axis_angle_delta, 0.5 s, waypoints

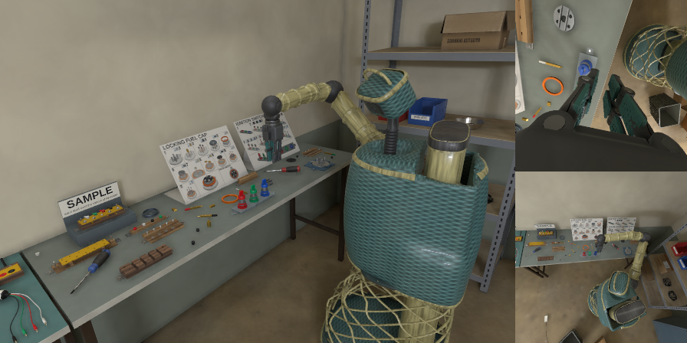R 536 -1 208, 0 -1 -100, -97 23 0, 20. Base. Camera -155 1228 735, 49 -78 -39, -85 -52 -6

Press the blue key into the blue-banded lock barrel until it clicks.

position: -0.9 0.3 0.2; rotation: 0.09 0.99 -0.08 0.2
base: 0.0 0.0 0.0
